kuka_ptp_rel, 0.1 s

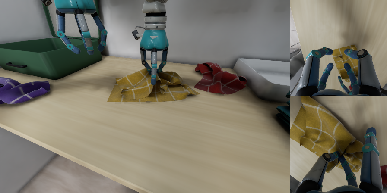R joints 93 19 -87 66 -83 77 -26, 513 -13 866, 0 0 -100, 0 -100 0, 0, tips 0 -5 124, 85 0 118, 0 8 123, -75 0 122. L joints 93 52 -82 99 -81 83 97, 473 172 949, 0 0 -100, 84 54 0, 43, tips 0 28 123, 29 0 123, 0 -28 123, -29 0 123. Torso joints 403. Base. Head 2 36. Camera 165 3 1010, 81 3 -59, 4 -100 0

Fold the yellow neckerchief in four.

R: PTP_REL {A1 -0.17, A2 -0.10, A3 -0.10, A4 -0.10, A5 -0.12, A6 -0.16, A7 -0.02}
L: GRIP(43.1)
